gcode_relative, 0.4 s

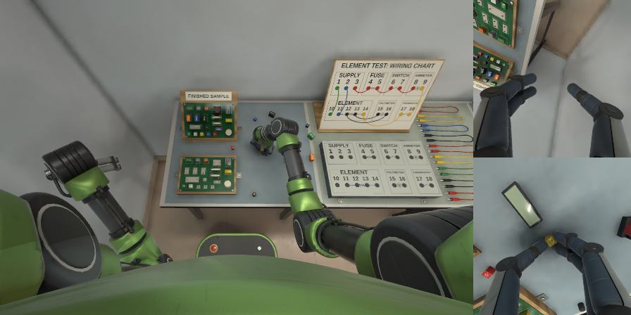R 535 -113 -22, 0 -5 -100, -47 -88 4, 9, tips 0 -15 146, 12 11 148, -12 12 146. L 355 419 198, 42 -3 -91, -33 93 -18, 48, tips 0 33 145, 12 -32 147, -12 -32 147. Base. Head 0 65. Camera 93 1 851, 42 0 -91, 0 -100 0

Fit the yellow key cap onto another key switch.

T1 G91 G1 X-20.9 Y26.5 Z34.1 A-1.2 B1.0 C9.5 S7.2
T1 M100 (thumb) 0.0 -2.0 0.2
T1 M100 (index) 0.0 1.9 -0.2
T1 M100 (middle) 0.0 -3.8 0.1
